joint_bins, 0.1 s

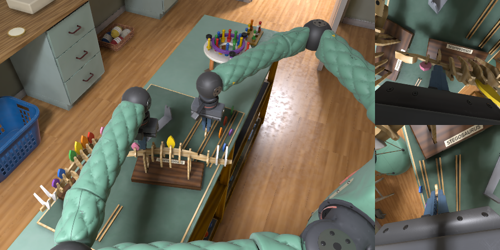R joints 92 28 -92 114 -89 88 -33, 653 29 140, 0 0 -100, 88 48 0, 5. L joints 93 55 -90 112 92 -92 6, 723 271 170, 0 0 -100, -77 -64 0, 0. Torso joints 559. Camera 77 653 1069, 50 -46 -73, -67 -74 0

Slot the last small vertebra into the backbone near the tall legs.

131 123 131 130 130 129 129 1 128 128 128 128 128 128 128 0 128
